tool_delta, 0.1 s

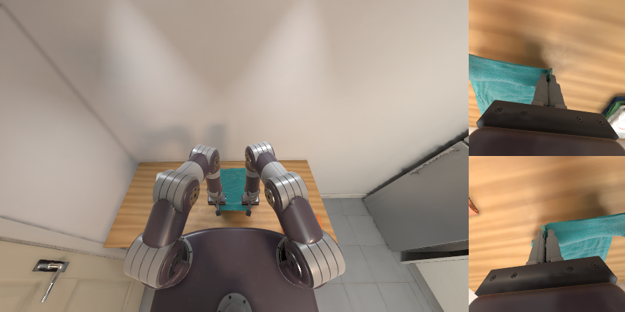R 87 929 341, 0 100 0, -100 0 0, 7. L -97 929 342, 0 100 0, -100 0 0, 6. Base. Head 0 52. Camera 1857, 0 79 62, 100 0 0

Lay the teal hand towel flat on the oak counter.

R528500528500500500501 L528500528500500500499 B500500500
